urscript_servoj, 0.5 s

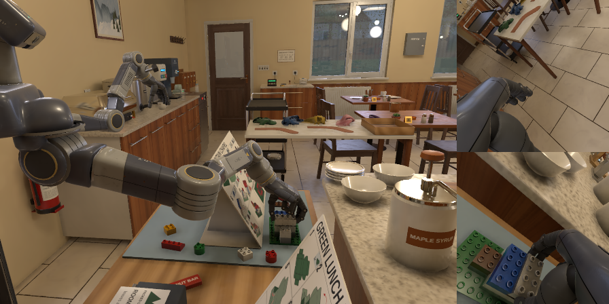R joints 39 76 -86 64 40 -75 74, 653 -328 77, 0 0 -100, 73 -69 0, 57, tips 15 10 125, 24 82 125, 7 82 125, -10 42 56, -22 42 51. L joints 28 87 2 51 4 -101 -7, 620 470 357, 0 0 -100, -94 -34 0, 96, tips 15 12 123, 21 -106 124, 4 -106 125, -13 -107 122, -28 -104 102. Torso joints 547. Base. Camera 15 -914 548, 56 77 -29, 80 -60 -3
servoj([0.6749, 1.3270, -1.5033, 1.1240, 0.6970, -1.3147, 1.2999]) # right
rq_move(102) # right
set_thumb([0.015, 0.010, 0.125]) # right
set_index([0.024, 0.082, 0.125]) # right
set_middle([0.007, 0.082, 0.125]) # right
set_ring([-0.010, 0.042, 0.056]) # right
set_little([-0.022, 0.042, 0.051]) # right
servoj([0.4922, 1.5136, 0.0321, 0.8922, 0.0653, -1.7652, -0.1237]) # left
rq_move(0) # left
set_thumb([0.015, 0.012, 0.123]) # left
set_index([0.021, -0.106, 0.124]) # left
set_middle([0.004, -0.106, 0.125]) # left
set_ring([-0.013, -0.107, 0.122]) # left
set_little([-0.028, -0.104, 0.102]) # left
set_torso([0.547])
set_base([0.000, 0.000, 0.0000])

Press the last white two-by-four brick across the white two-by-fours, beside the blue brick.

servoj([0.6639, 1.2948, -1.5132, 1.0914, 0.6738, -1.2811, 1.3040]) # right
rq_move(141) # right
set_thumb([0.018, 0.044, 0.117]) # right
set_index([0.023, 0.064, 0.123]) # right
set_middle([0.006, 0.065, 0.121]) # right
set_ring([-0.011, 0.042, 0.056]) # right
servoj([0.4890, 1.5162, 0.0299, 0.8818, 0.0635, -1.7587, -0.1214]) # left
set_base([0.000, 0.000, 0.0001])
